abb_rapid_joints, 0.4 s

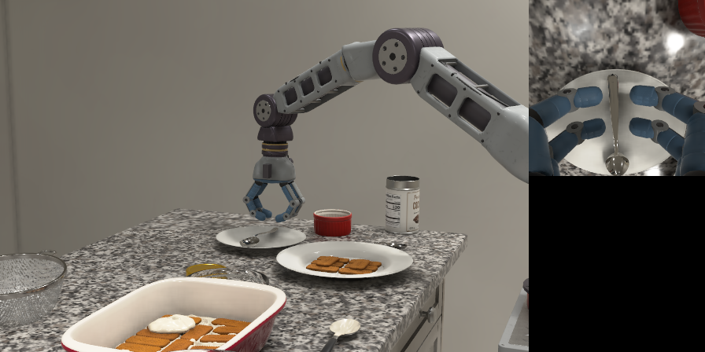R joints 22 53 64 3 65 157, 937 -254 957, 0 5 -100, -100 1 0, 24, tips 18 -20 131, 18 20 131, -18 20 131, -18 -20 131. Torso joints 433. Camera 210 1532 1403, 38 -91 -17, -92 -39 0
MoveAbsJ [21.8,52.6,63.6,2.8,64.8,157.5], vmax, fine, tool0;
g_MoveTo 24.2;
Set_thumb [18.4,-20.3,130.5];
Set_index [18.4,19.9,130.7];
Set_middle [-18.4,19.9,130.7];
Set_ring [-18.4,-19.9,130.7];
Set_torso [432.8];

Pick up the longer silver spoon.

MoveAbsJ [21.6,53.2,64.0,2.9,63.2,158.0], vmax, fine, tool0;
g_MoveTo 24.4;
Set_thumb [18.4,-20.2,130.2];
Set_index [18.4,19.7,130.1];
Set_middle [-18.4,19.7,130.1];
Set_ring [-18.4,-19.6,130.1];
